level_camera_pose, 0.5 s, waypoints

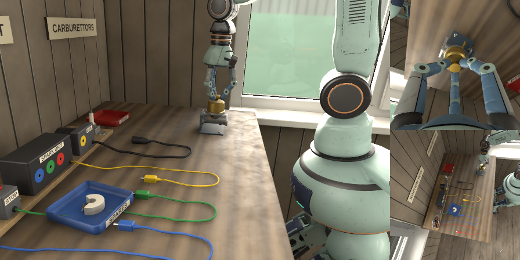R 76 209 862, -1 100 -1, -98 0 18, 21, tips 0 -18 147, 16 9 147, -16 9 147. Base. Camera 325, 1 36 93, 100 -4 0
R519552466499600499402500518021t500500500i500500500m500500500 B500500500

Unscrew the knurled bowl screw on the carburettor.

R519552466500600500424500436003t500513494i483491490m517491491
